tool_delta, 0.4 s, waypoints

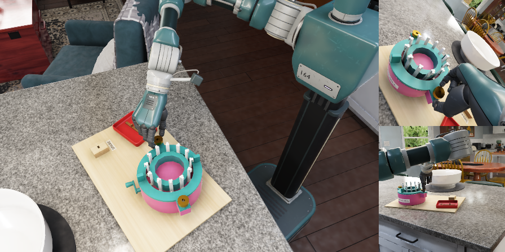R -94 613 494, 2 100 -6, -40 -5 -91, 20, tips 15 22 124, 15 71 125, 6 43 74, -10 40 65, -22 39 59. Base. Camera 721, 0 75 66, 100 1 0

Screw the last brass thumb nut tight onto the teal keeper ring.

R500500501500500500497t500503500i500498500m500500500r500500501l500500500 B500500500
